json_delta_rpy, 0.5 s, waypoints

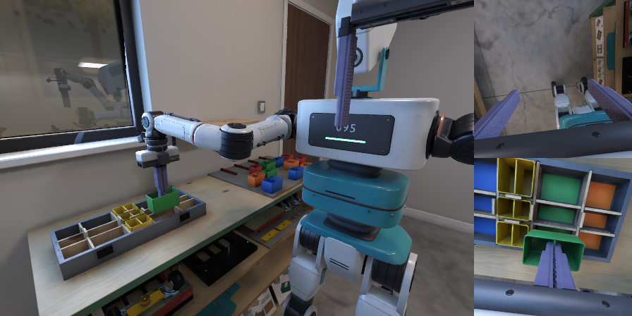R 432 -486 122, 0 0 -100, -100 0 0, 2. L 414 150 413, 0 0 -100, 0 -100 0, 128. Base. Camera 753 197 443, -69 -68 -26, -70 72 -2

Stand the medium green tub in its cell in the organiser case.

{"right": {"position": {"x": -1.4, "y": -1.8, "z": -18.7}, "rotation": {"roll": 0.0, "pitch": 0.1, "yaw": 0.0}, "grip": 0.00}, "left": {"position": {"x": 0.0, "y": -0.1, "z": -0.1}}}
